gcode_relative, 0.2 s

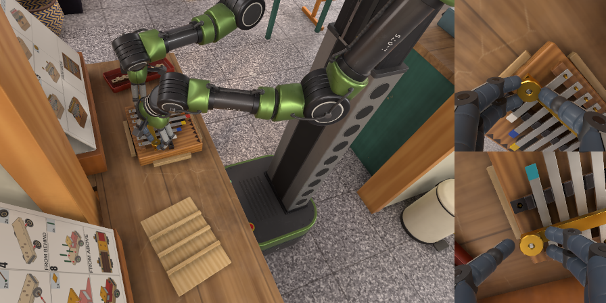R 535 -181 85, 0 0 -100, 23 97 0, 35, tips 0 -26 146, 12 25 146, -12 25 146. L 533 5 85, 0 2 -100, 66 -75 -1, 18, tips 0 18 144, 12 -18 146, -12 -15 146. Base. Camera 618 556 808, -30 -51 -81, -92 36 12

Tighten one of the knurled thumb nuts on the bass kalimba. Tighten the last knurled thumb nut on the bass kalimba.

T1 G91 G1 X0.0 Y0.0 Z0.0 A0.0 B0.0 C0.0 S34.3
T2 G91 G1 X0.0 Y0.0 Z0.0 A0.0 B0.0 C0.0 S3.8
T2 M100 (thumb) 0.0 15.1 6.5
T2 M100 (index) 0.0 -12.6 4.5
T2 M100 (middle) 0.0 -10.0 3.8
